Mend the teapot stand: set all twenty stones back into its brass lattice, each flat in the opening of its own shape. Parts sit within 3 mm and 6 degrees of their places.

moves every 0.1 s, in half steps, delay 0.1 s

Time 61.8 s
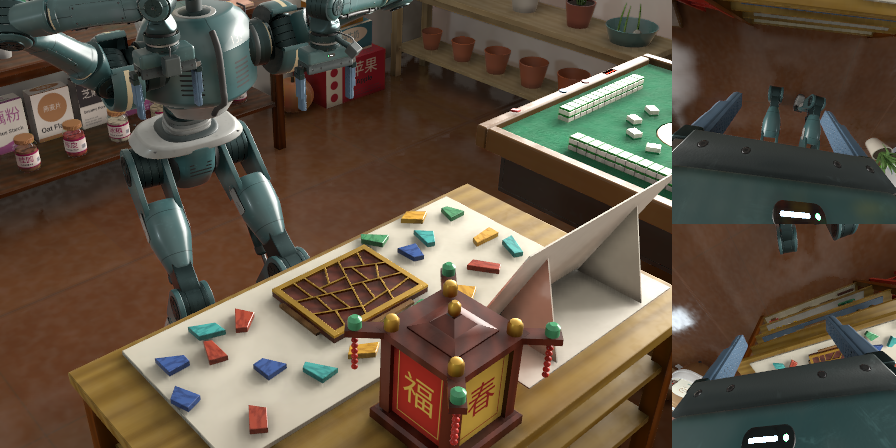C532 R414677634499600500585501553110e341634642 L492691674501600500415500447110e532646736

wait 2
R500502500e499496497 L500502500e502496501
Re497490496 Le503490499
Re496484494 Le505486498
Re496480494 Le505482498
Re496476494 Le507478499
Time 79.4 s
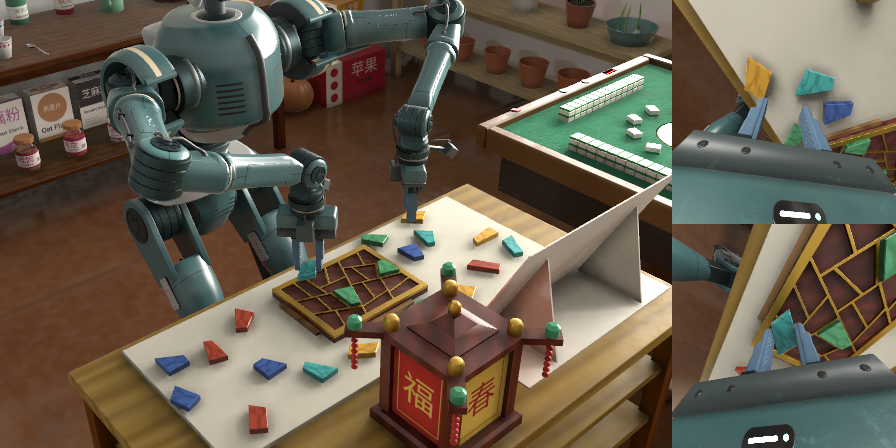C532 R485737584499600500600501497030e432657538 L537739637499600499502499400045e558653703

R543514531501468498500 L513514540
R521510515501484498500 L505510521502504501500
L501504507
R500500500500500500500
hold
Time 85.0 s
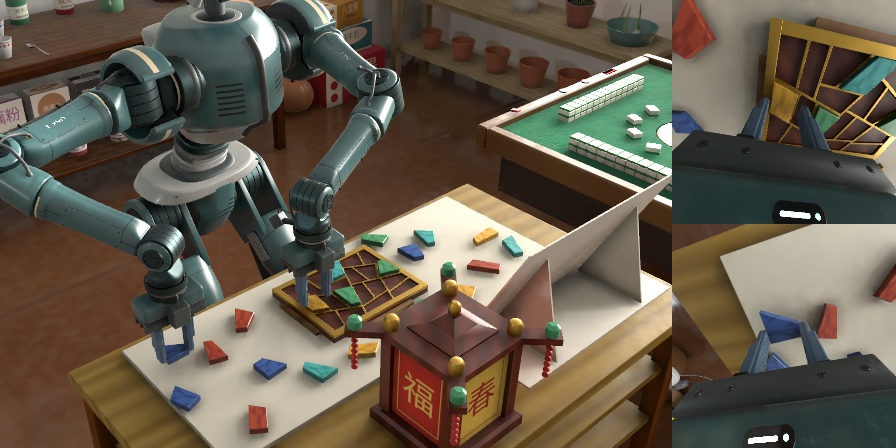C532 R427741526498600500579501561042e361660546 L487741563501600500579500561042e520666628

R569488568500552500500 L566492502500478500500
R580496581500560500500 L577498503500474500500
R587500584500566500500 L581500503500474500500
R590500588501568498500e601490464 L584500502500474500500
R588500587501568498500e609492470 L584500502500472500500
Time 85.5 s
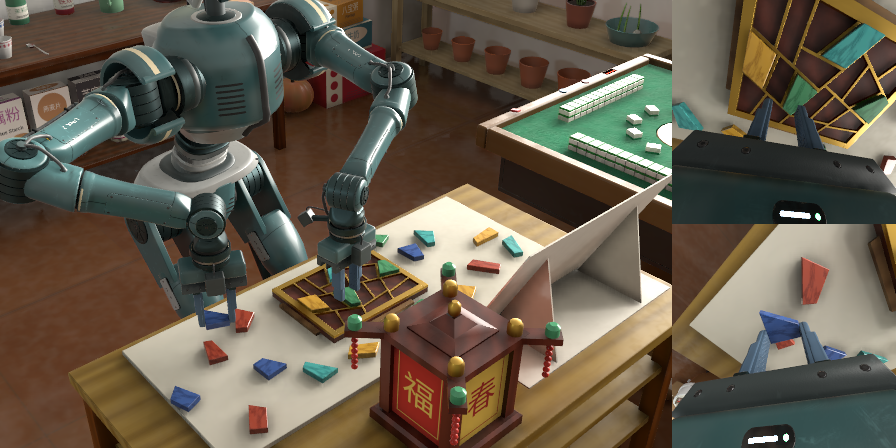C532 R446737544498600500598502519042e376658538 L504739564501600500566500575033e527664633

R588498587501570498500e616498478 L583500504500472500500
R588500587500570500500e623504486 L583500504500472500500
R590500588500570500500e628506495 L586500503500472500500
R589500585501568498500e624508507 L583502504500474500500
R583504580501564498500e615512516 L577504503498476499500
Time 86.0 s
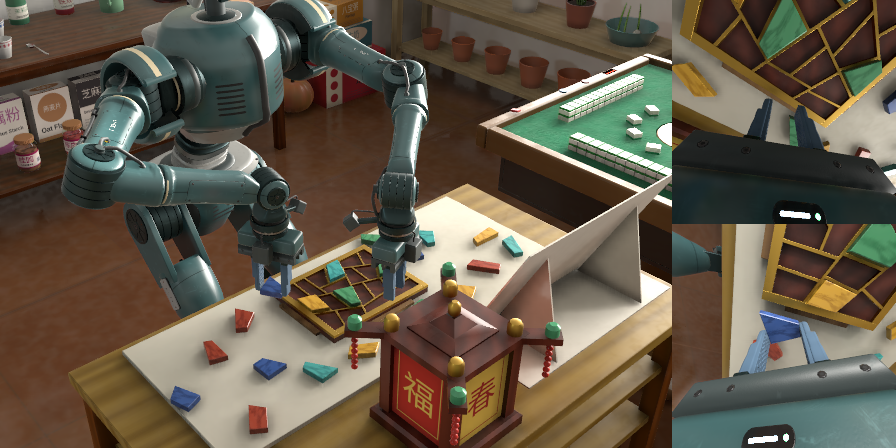C532 R469737566498600500591501459042e407658533 L526739564500600500545500589033e532665637

R573508573500558500500e603514523 L568508503500478500500
R555510555500544500500 L551510501500482500500
R539510538501530498500 L536512500501488498500
R520508519501516498500 L518508500499494497500
hold
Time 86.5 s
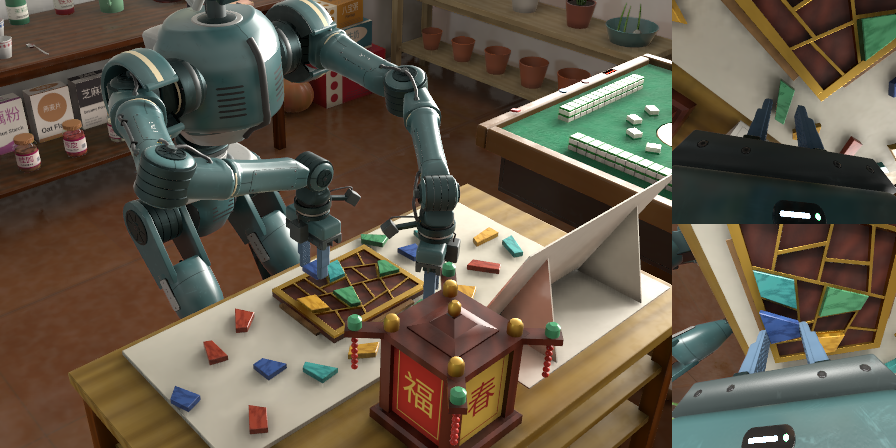C532 R486739583499600500564501423042e431661538 L542741565500600500528500596033e532669637

hold
hold
hold
hold
R499510497 L498514499
R499518497498500499500 L499528497
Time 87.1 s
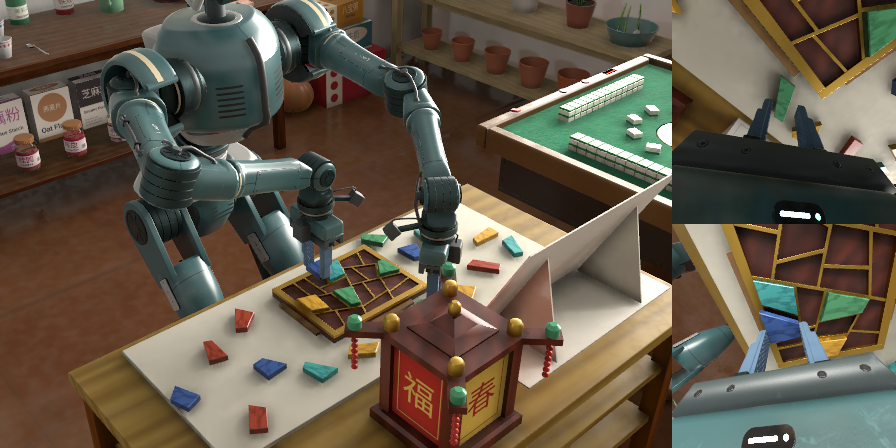C532 R487740584499600500562501422042e432662538 L543742565501600500528500596033e532669637

R499524497 L498532499502500501500
R500520500 L500522500
R500514500 L498514499
R500506500500500500510 L501506498500500500484
R500502500500500500508 L500502500
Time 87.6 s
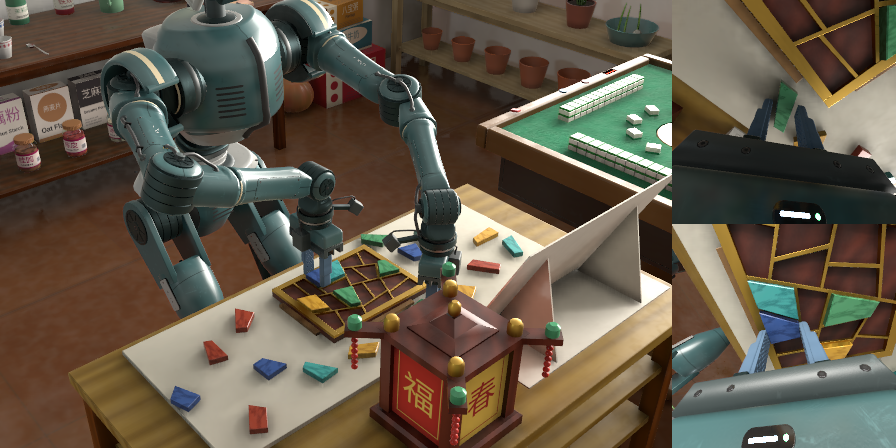C532 R487745583500600500562500422042e433664538 L543748565501600500528499596032e530673636

hold
hold
R500498500 L500496500
R500488500 L500478500
R499478497 L499456502500502500500
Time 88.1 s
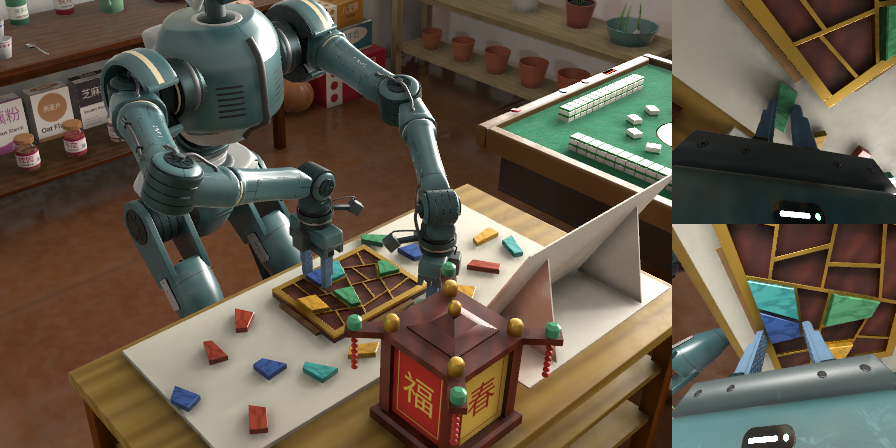C532 R487745583500600500562500422050e433665538 L542747565501600501528499596021e530673636

R488474487500502500500 L495452509500514500500
R475478474500506500514 L487464518500532500500
R461486458500508500500 L479480528500552500500e534470531
R448492443500510500500 L471490535500570500500
R442498433500512500500 L467496535500582500500
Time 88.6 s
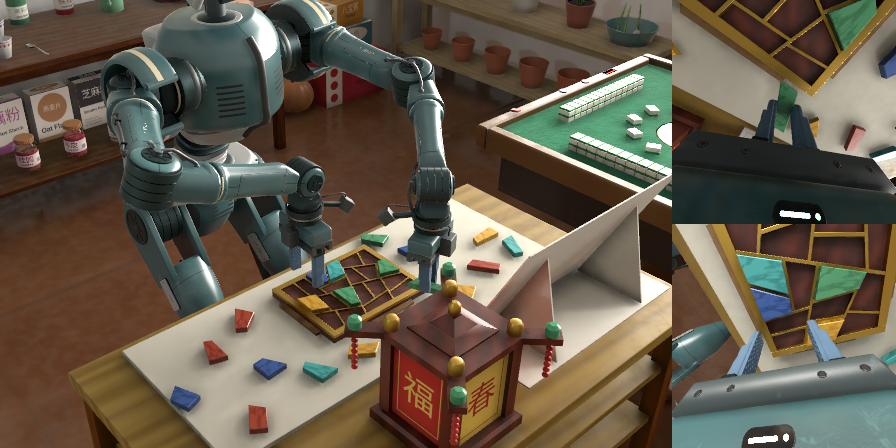C532 R481739576500600500559500419064e425661536 L539738569501600500553499585021e536665641

R437500430500514500500 L465500529500586500500
R434500426499514502500 L463500520502590501500
R434500426499514502500 L462500512502590501500
R434500426500514500500e409494503 L461500503500590500500
R434500426500514500500e409494512 L462500495500590500500
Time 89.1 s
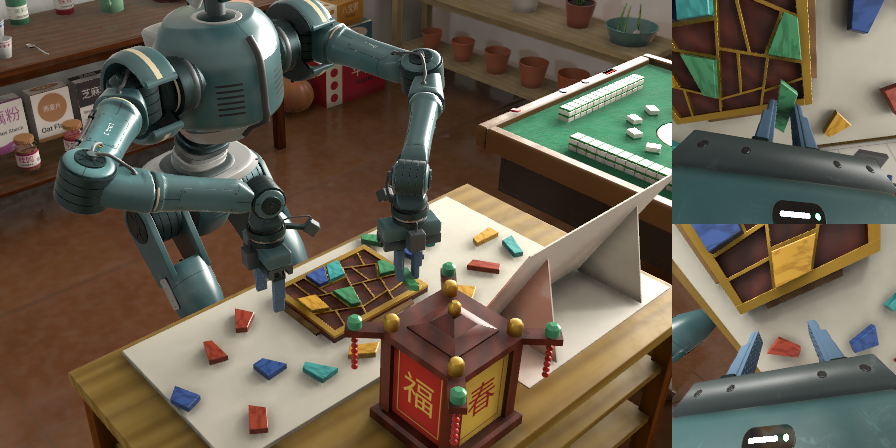C532 R464739558499600500548500412064e400660533 L530738575501600500598499521021e541663646

R434500426500514500500e413498517 L459500484502590501500
R436502427500514500500e421500519 L461500476502590501500
R440504432499514502500 L464502469499584502500
R446506439499512502500 L467504468499574502500
R456512453500510500500 L474508471500558500500
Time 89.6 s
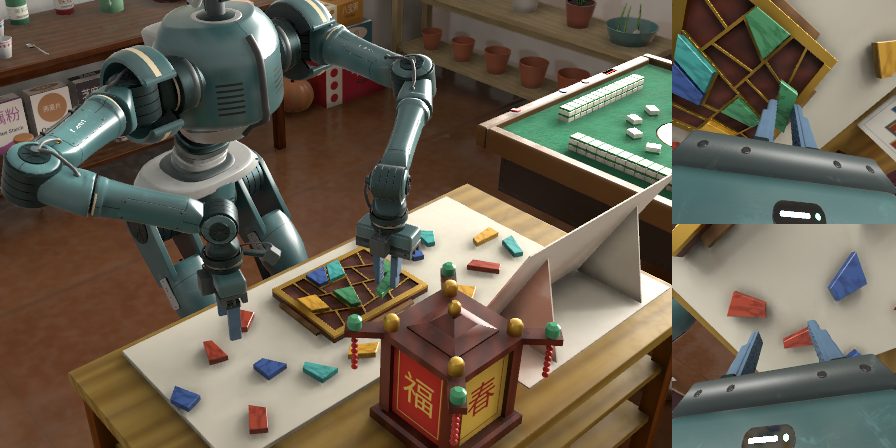C532 R447740539499600500537500407064e378659537 L520739569500600500584500445021e537664641

R471514468500506500500 L482508478500540500500
R486510484 L492506489500520500500
hold
L502498501498502499500
hold
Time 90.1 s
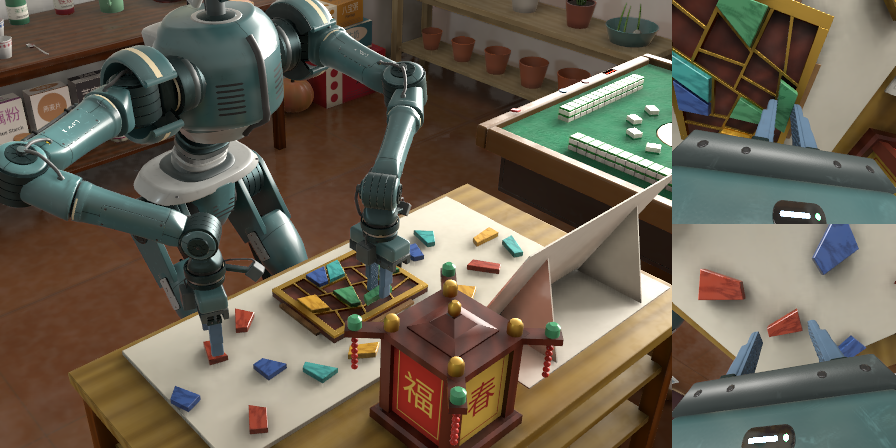C532 R442742534499600500534500406064e372660539 L517740566501600500568500426021e532666637

L501500498500500500500
L500500500
R500502500 L500502500
R502512501 L500508500
R502526501500502500500 L500518500
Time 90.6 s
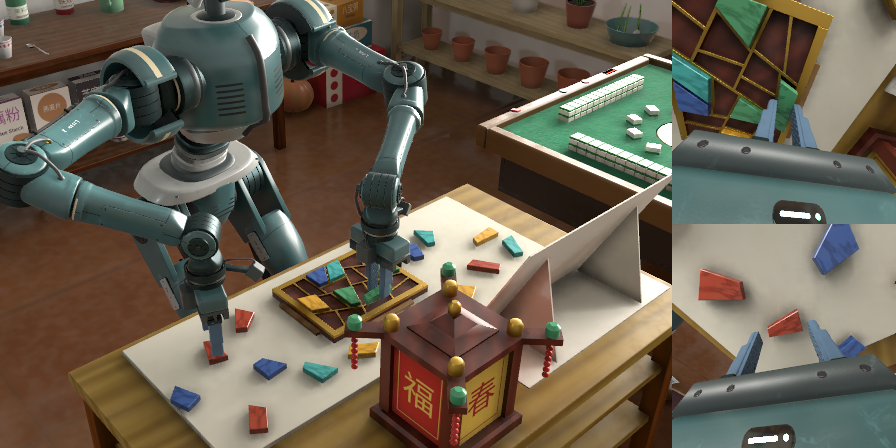C532 R442742534499600500534500406064e373660539 L517740566501600500567499426021e532666637

R500528500 L500524500
R500522500 L500522500500502500500
R500514500 L500514500
R500508500500500500484 L500506500500500500510
L500502500500500500508
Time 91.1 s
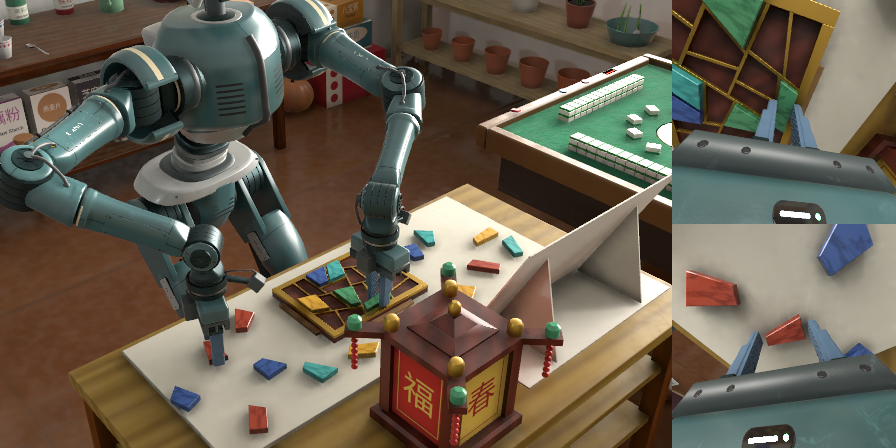C532 R442748534499600500533500406064e374662538 L517745566501600500567500425022e531669636

hold
hold
R500494500 L500498500
R500476500 L500486500
R503456504 L504476502
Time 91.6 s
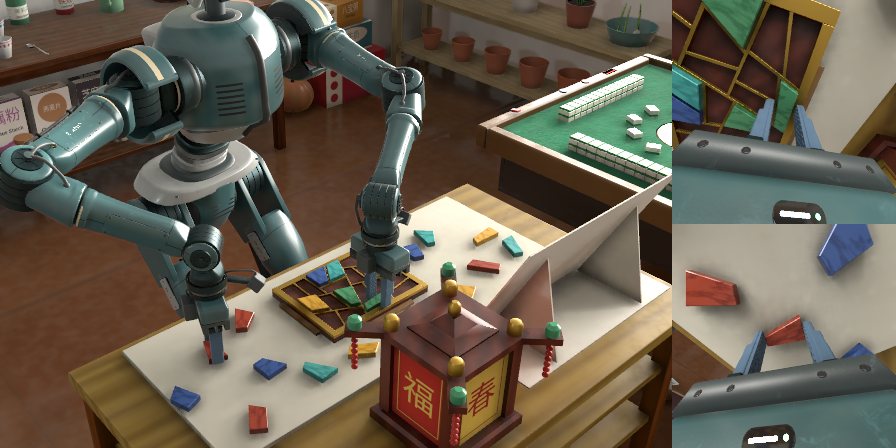C532 R442748534499600500533500406052e374662538 L517745566501600500567500425029e531669636

R517450515 L515474514
R533458528 L529480531500500500507
R556474548 L553486551
R571488563 L569492568
R584496574500502500500 L580496581
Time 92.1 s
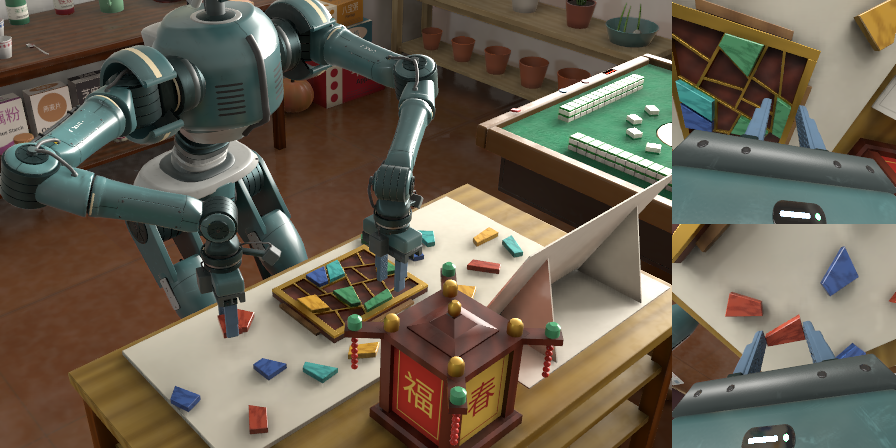C532 R450737541499600500533500406052e378660537 L525739573501600500567499426036e538665643

R591500577 L585500585
R595500579 L586500586
R595500579 L586500586
R594500581501502498500e625484505 L586500586
R592500580e624484516 L586500588
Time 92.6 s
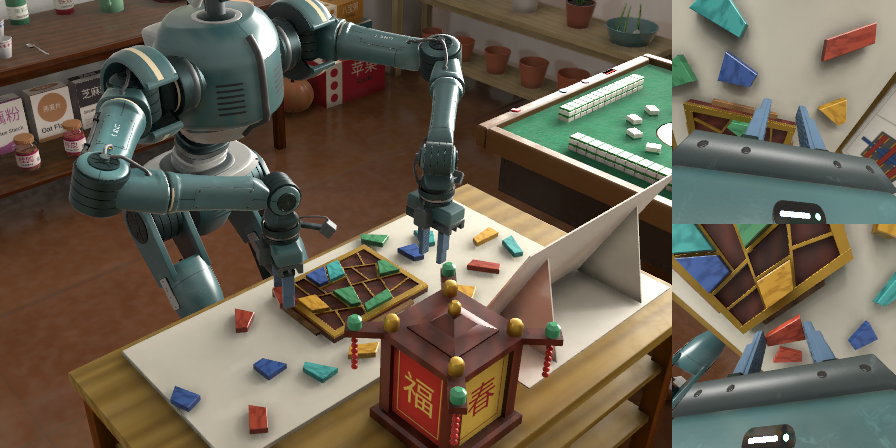C532 R475737561499600500532500405052e406661533 L547739596500600500567499425036e553662665

R593498578e619496526 L586500588e522490581
R592500580e614508535 L586502586
R586502575500502500500 L581502579
R577506566 L570508574
R557510551 L554512557
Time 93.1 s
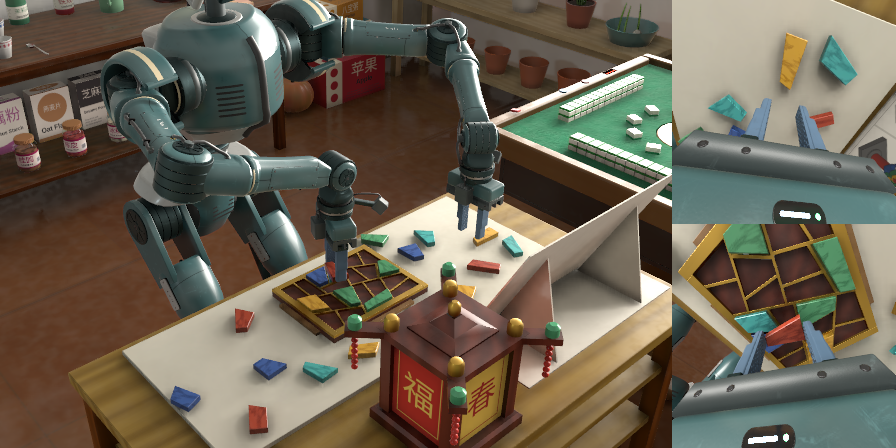C532 R498738581499600500530500405052e437660540 L569740618500600500567500425036e558661687

R538514535 L537514537
R521510517 L518510518
hold
L500500500
hold
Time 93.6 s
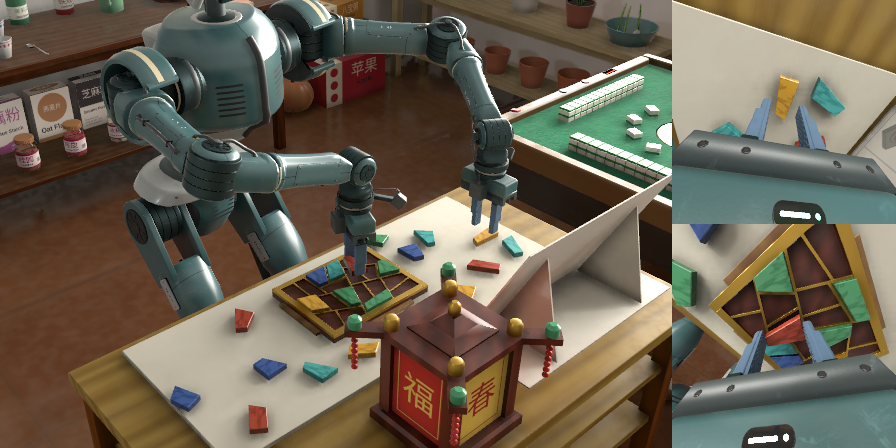C532 R505740588499600500530500405052e447663546 L575742625500600500567500425036e558662693

hold
R500500500
R500506500 L500508500
R501514498 L502520501
R501522498 L501528503
R500522500 L499526502
R500518500 L500518500
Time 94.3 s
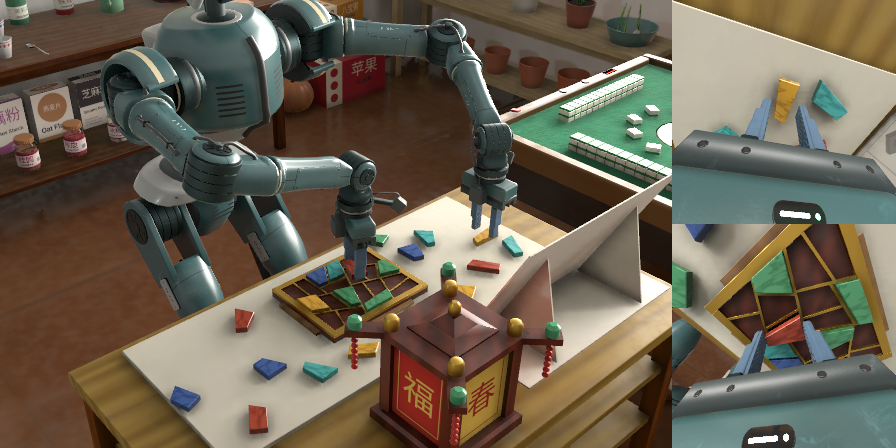C532 R505743588499600500530500405052e448665546 L576745625500600500567500425036e558664693

R500510500 L500510500
R500504500501500498510 L500504500500500500483
R502500501501500498508
R500500500
hold
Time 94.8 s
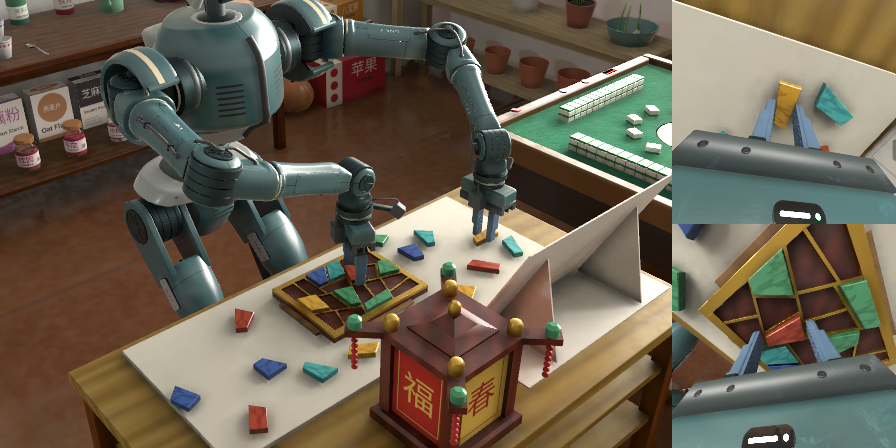C532 R506745588500600500530500405061e448666547 L575748625500600500567500425024e558665692

R500494500 L500488500
R500482500 L500466500
R492474494500496500500 L493450492e502472501
R476474486500486500500 L479450478
R456480471500470500481 L461464458
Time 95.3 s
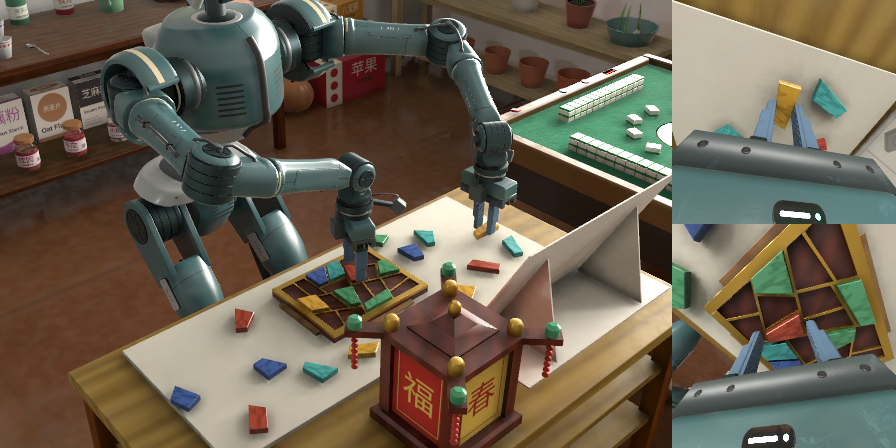C532 R505742587500600500531500405060e447665546 L575742624500600500567500426023e558662693

R436490459499456502500 L443482440500498500500
R421496447499448502500 L430494426
R413498442500442500500e408480460 L422498418500498500500
R409500441500438500500 L419500417
R409502441500438500500 L418500414
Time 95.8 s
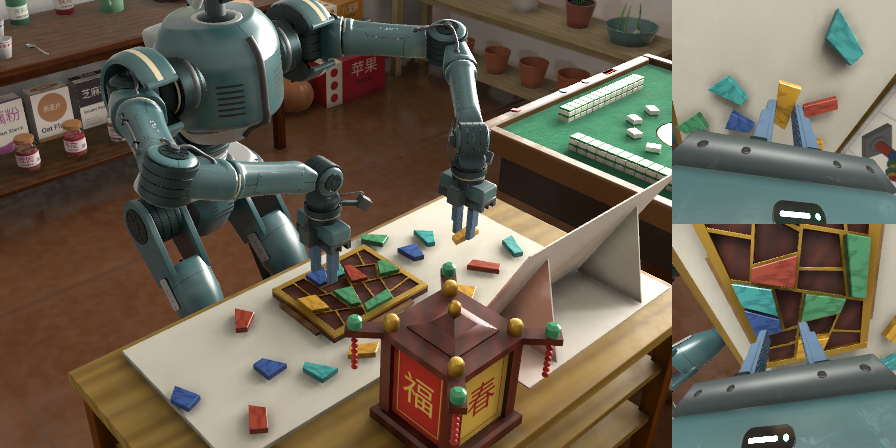C532 R488739576500600500565500424041e429660537 L560737609500600500568500426023e557660680

R409502441499438502500 L418500414500498500500
R409500441499438502500 L419500417
R413500442499440502500 L422502420497498501500
R418504445500444500500 L426504425497498501500
R433510455500454500500 L440508436
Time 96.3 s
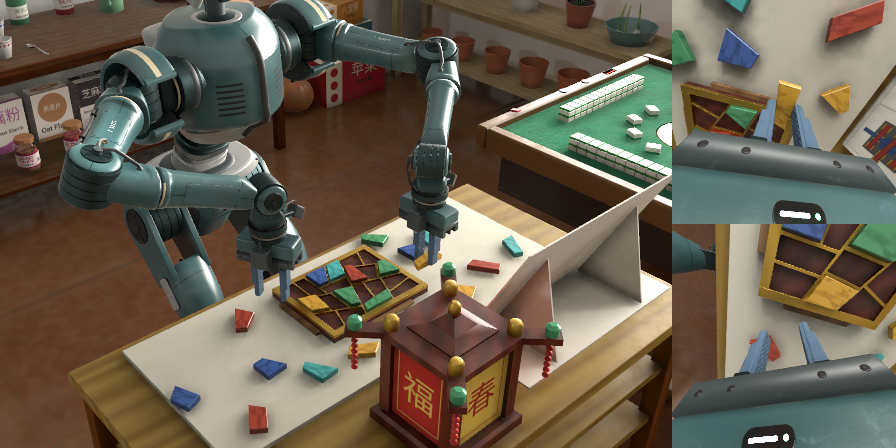C532 R464739561500600500595500470041e400658533 L539737587500600500569500427023e549662658

R451514469499466502500e446498509 L457514456
R471512481499478502500 L475512474
R488506492 L490506488
hold
L502500501500498500500
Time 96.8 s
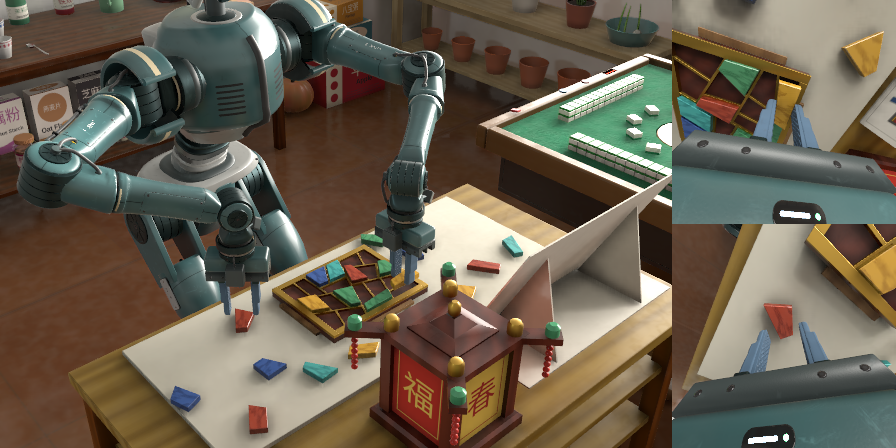C532 R453742554500600500600500497041e386658535 L528740576500600500569500428023e542665647

hold
hold
R500514500 L500510500
R500528500 L501518503501502498500
R500530500 L501524503
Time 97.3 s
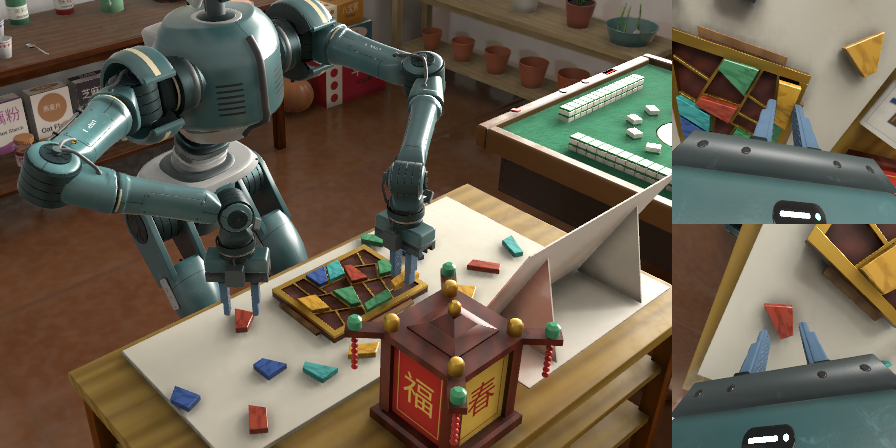C532 R453743554500600500600500497041e387658535 L529740576500600500570499428023e542665647

R501522498 L500520500
R502514501 L500514500
R500506500500500500484 L500506500500500500510
L500502500500500500508
hold
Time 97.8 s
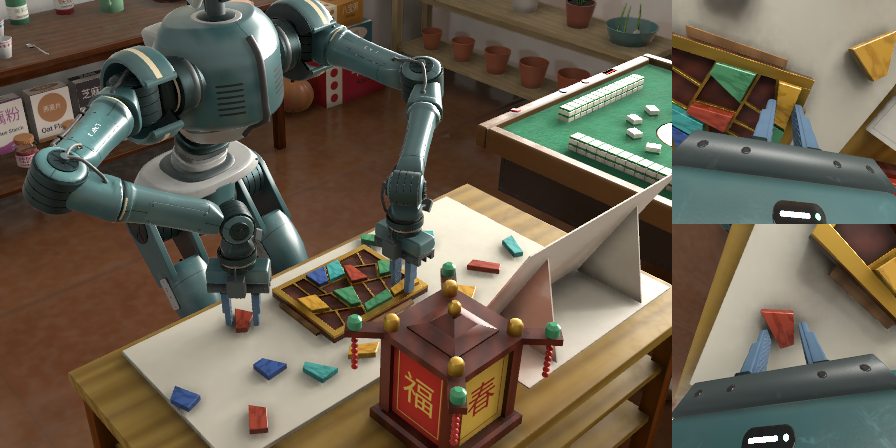C532 R453748554499600500600501497035e388660534 L529745576501600500569499428025e541667647

hold
R500496500 L500498500
R500476500 L500488500
R504456500 L501478503
R521448499502492501500 L503474517500504500500e514478516
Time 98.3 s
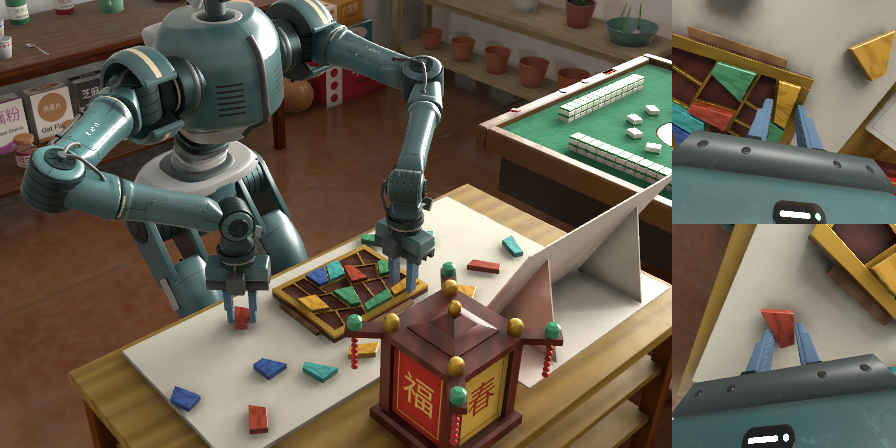C532 R453745554499600500600501497030e388660534 L529743576501600500569499428031e542667647

R541456498502484501500 L508478533500510500525e523474530
R569474497500474500500 L514488556500518500500
R589490496500464500500 L517496573500524500500
R606500495500458500500 L519502586502528501500
R613500494498456499500e610498504 L522500590502528501500
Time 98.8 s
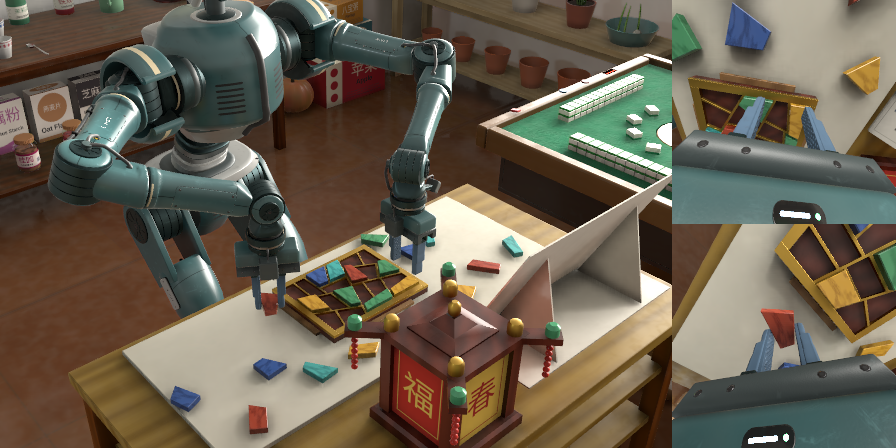C532 R469737553499600500598501519030e399656533 L531740590501600500558499419056e548662657

R608500494498458499500e600496510 L518500588501528503500
R598502493499462497500 L517502578500524500500
R574510495501470498500 L514510561500520500500
R549516496500480500500 L509514540502514501500
R523512498500490500500 L504512522
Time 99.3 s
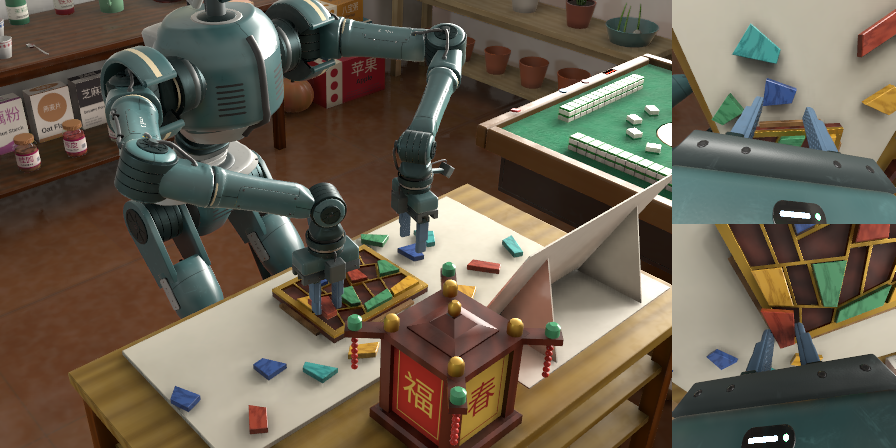C532 R493739551499600500587501549030e424657535 L536741609500600499539499408056e556660676

R507504499 L501504507
hold
hold
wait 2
R500510500 L500512500
R500520500 L500524500
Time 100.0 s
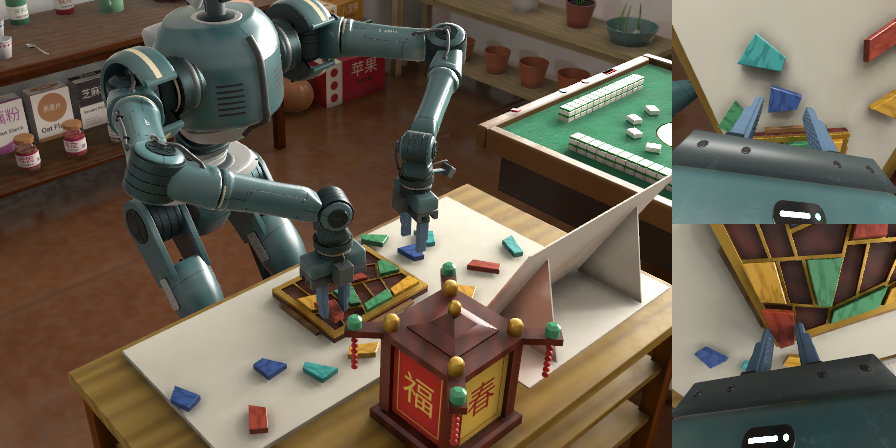C532 R495740551499600500586501552030e427658536 L536742611500600500537500407056e557661678

R498524499 L500528500
R498520499 L500522500
R500512500 L500514500
R500506500498500499510 L500506500498500499484
R500502500498500499508
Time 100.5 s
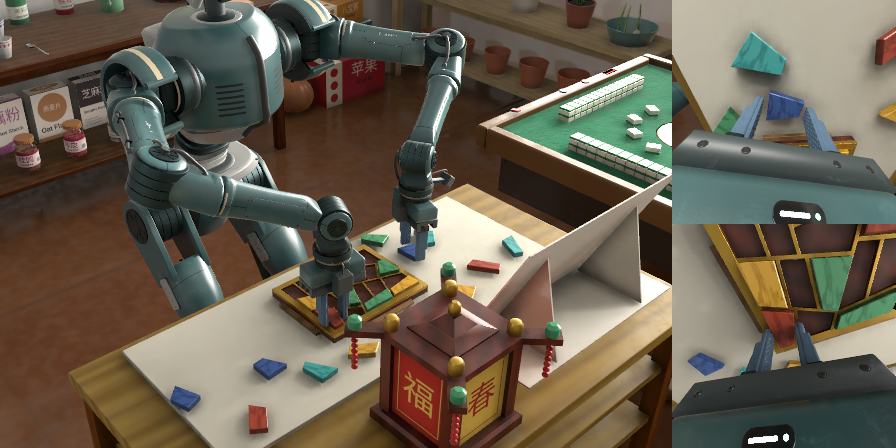C532 R495745551499600500586501552030e427661536 L536747611500600500538500407056e556664677

R499502502500500500500
R500500500
R500498500 L500496500
R500488500 L500476500
R499476497 L497456496500498500500e502470501
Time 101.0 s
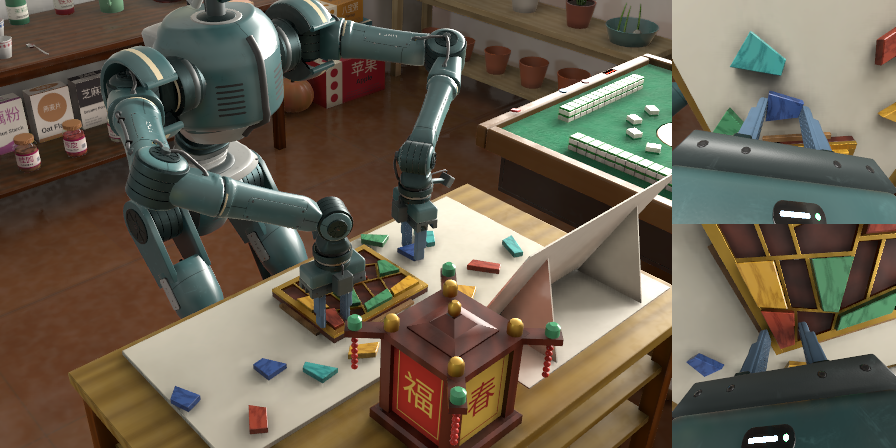C532 R495745551499600500586501552040e427661536 L536747611500600500538500407045e556664677

R491472482500504500500 L490450484500488500500
R480478463500508500500 L479456467500474500500
R468488439500512500500 L466472443500456500500
R460494419500516500500 L457488425500442500500
R453498407500518500503e449496490 L449498414499432502500
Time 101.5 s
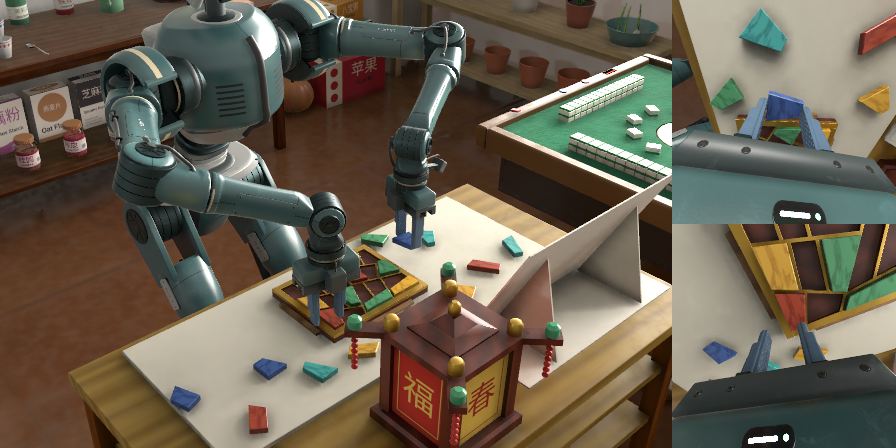C532 R491740544499600500588501547038e422658535 L532737604500600499554499416045e555658672

R449498401500520500500e453498492 L445500409499426502500
R447498397500520500500e456500494 L442500406500422500500
R447500397500522500500e460506495 L443500404498422499500
R447502397500522500500e470502498 L444500407498424499500
R450502399500520500500e479506498 L446500408498426499500
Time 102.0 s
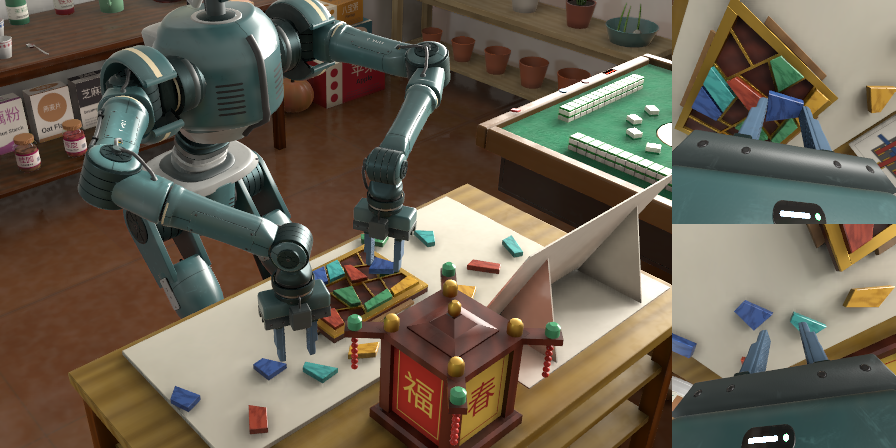C532 R478740518499600500595501531041e409659533 L518737580500600500594500467045e543661648

R452502404500518500500 L448502411498430499500
R457506416499518502500 L452506422500436500500
R466512434497514501500 L464512442500450500500
R480514456498508499500 L478514460498466499500
R489510477498504499500 L490510479498482499500
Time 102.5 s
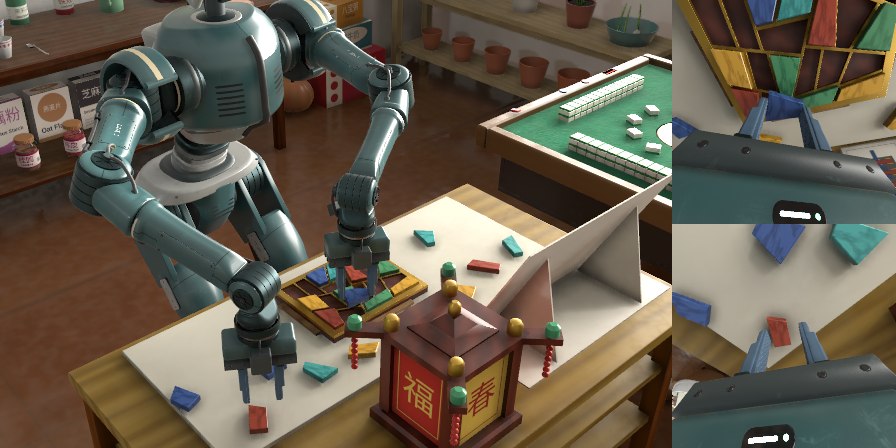C532 R466741495499600500599501515041e407661533 L505738559500600500597499525045e523666630

hold
hold
hold
R502514501502502501500 L502510501
R502526501 L502520501
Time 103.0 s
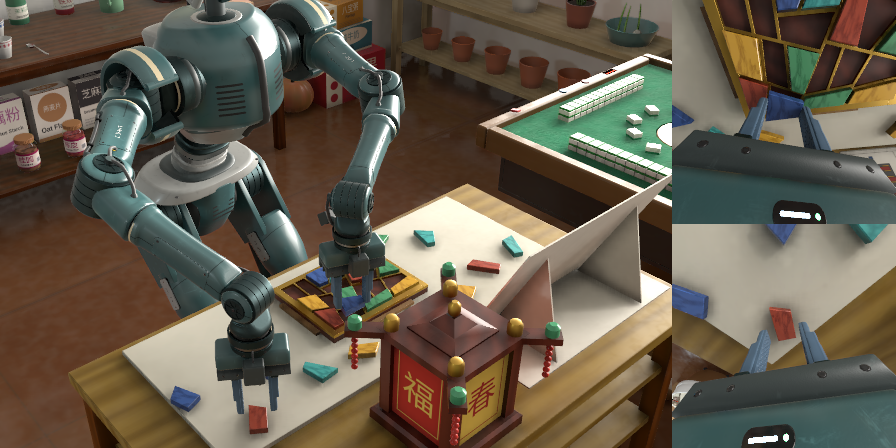C532 R464742492499600500599501513041e407662533 L504739557501600499595499532045e520667628

R501530503 L500522500
R499522502 L500514500
R500514500 L500506500
R500506500500500500483 L500504500500500500510
R500502500 L500502500500500500508
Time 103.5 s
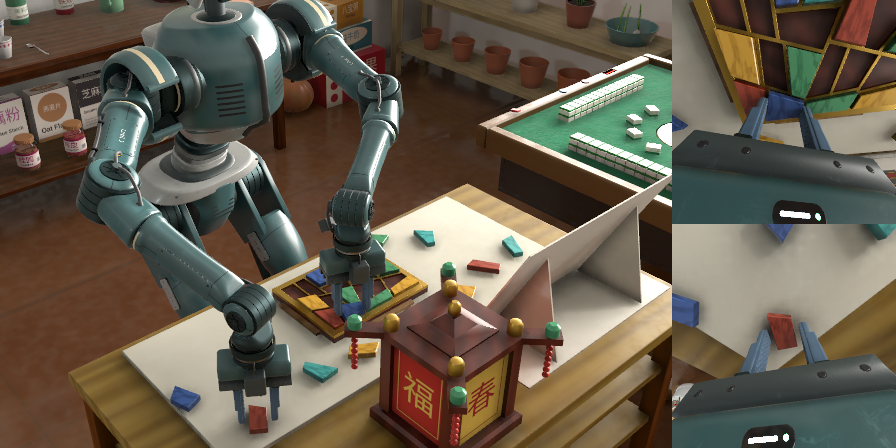C532 R464748492498600501599501512041e409665533 L504743557501600499595499532045e519669628

hold
hold
R500496500
R500476500 L500494500
R499456502500502500500 L502486501500502500500
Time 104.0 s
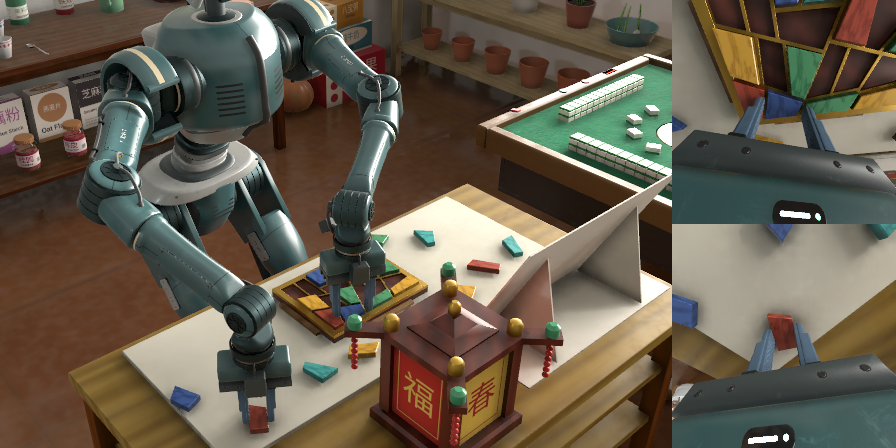C532 R464748493498600501599501512029e409665533 L504744557501600499595499532053e519669628

R503450517500516500500 L512482504500514500500
R504458536499534502500 L525482508500526500505
R509474563499556502500 L543486513500542500500
R510488581500572500500e478478500 L556490517500556500500
R513496594502584501500e484478501 L566496520500566500500
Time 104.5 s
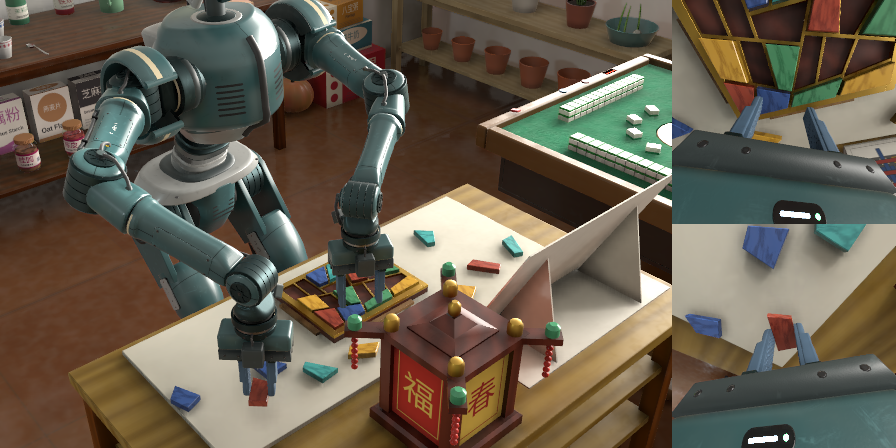C532 R465738500498600500599502489029e403659533 L509740558501600499599499515058e523667630

R515498599502592501500 L571498520500572500500
R515500604500596500500 L572500521500574500500
R515500604500596500500 L571500523500574500500
R513500603502596501500 L571500523500574500500
R515500604502596501500 L572500521500576500500
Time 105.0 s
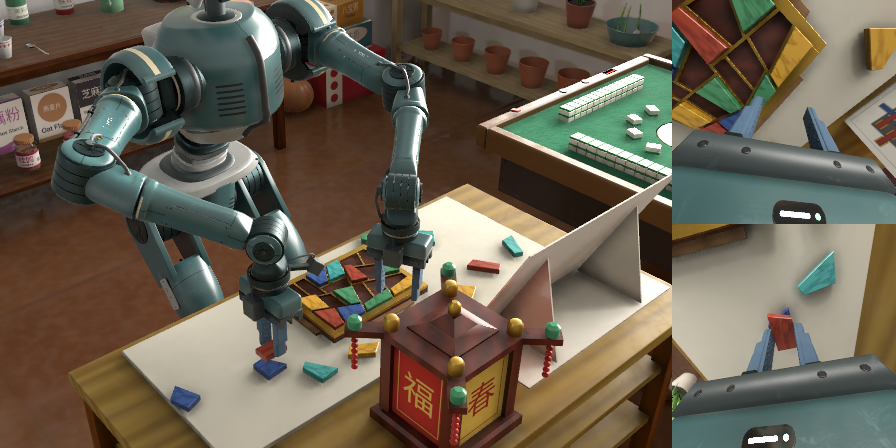C532 R469738526498600500561501421028e401656533 L527739564501600499588499453058e532667637

R515500604500596500500 L572502521500574500500
R515500604500596500500e533492501 L573502523500574500500
R515500604500596500500 L573500523501574498500
R515500604500596500500 L571500523501574498500
R512504596500590500500 L563504521500570500500
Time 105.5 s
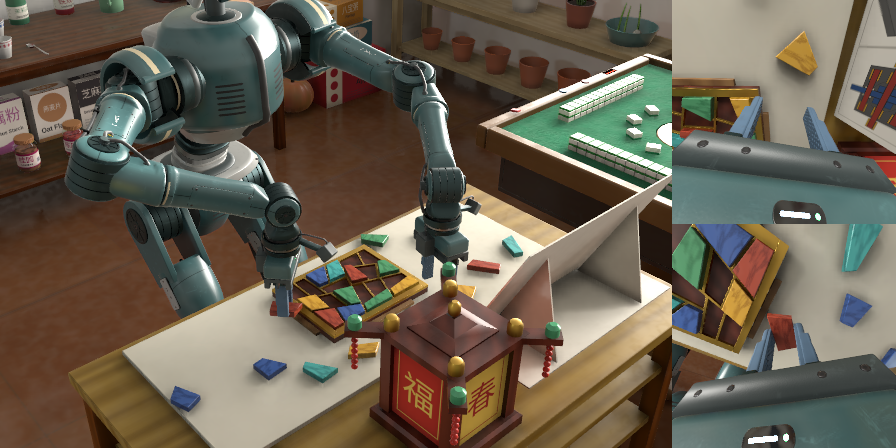C532 R473737553499600500479500402028e407654533 L547739569501600500540499408058e537667642

R511508584500580500500 L558508518500562500500
R510512565500562500500 L546512514500548500500
R506514546500544500500 L531514509501534498500
R504508522500524500500 L516510504501518498500
R501502507
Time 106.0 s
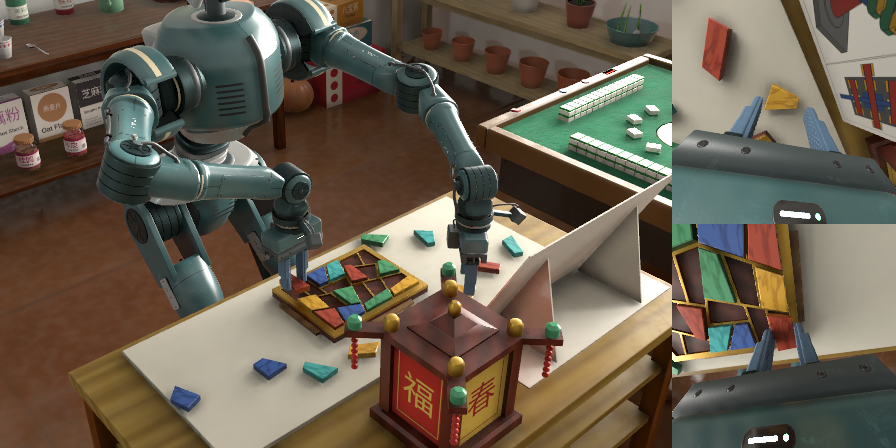C532 R476740572499600500426499433029e418657534 L560741573501600500492500400058e538670644

R500500500
hold
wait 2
R500510500e504496500 L497512501
R499520497 L497524501
R501524498 L498530499
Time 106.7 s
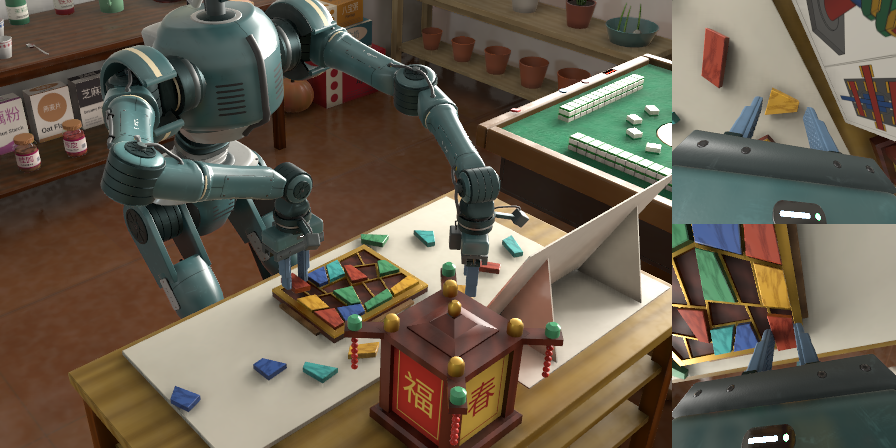C532 R476741573499600500423499436029e419657534 L561742574501600500489500401058e538670643

R501522498 L500524500499500502500
R500512500 L500512500
R500506500500502500510 L500506500500500500484
R500502500500502500508
hold
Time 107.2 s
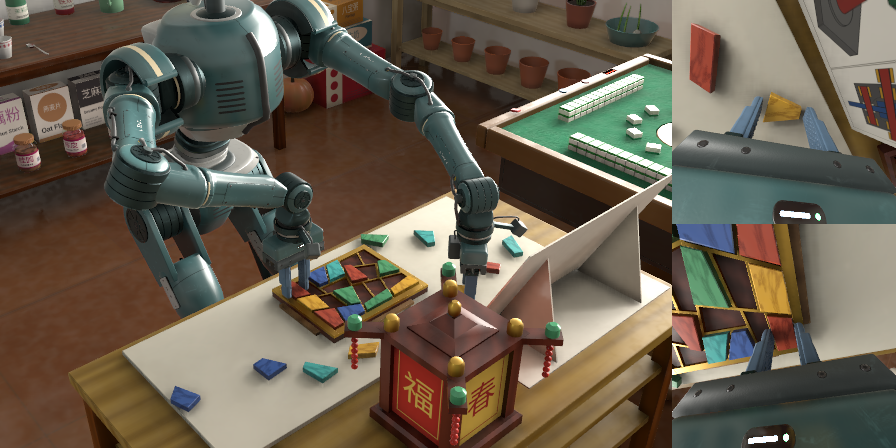C532 R476745573499600500423499436035e420659534 L561747574501600500489500401053e536673642

hold
R500498500 L502496501
R500488500 L502476501
R501476498500498500500 L497456501
R512472486500488500500 L481448506500496500500
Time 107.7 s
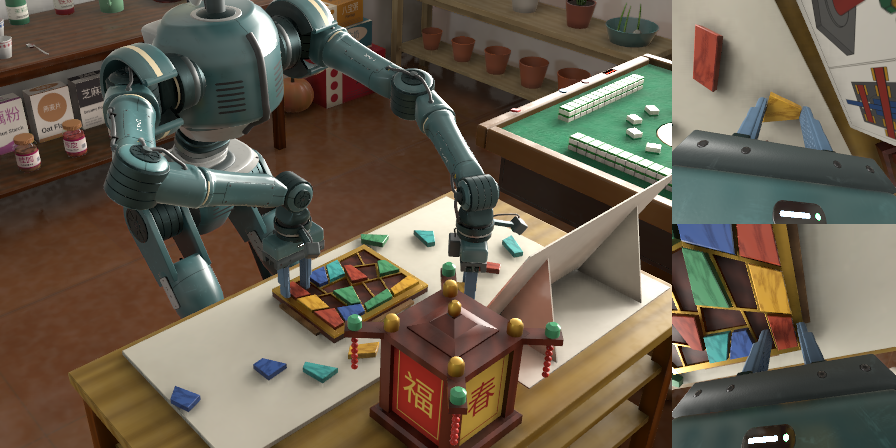C532 R477744573499600500423499436037e420659534 L561745574501600500489500401047e536672642

R524476470500476500500 L464454513500492500500
R540484451500464500500 L443472520500486500500
R553492435500452500500 L424490527501480503500
R564498422500444500500 L410500533501478503500
R568502418500438500500 L404500535500476500500
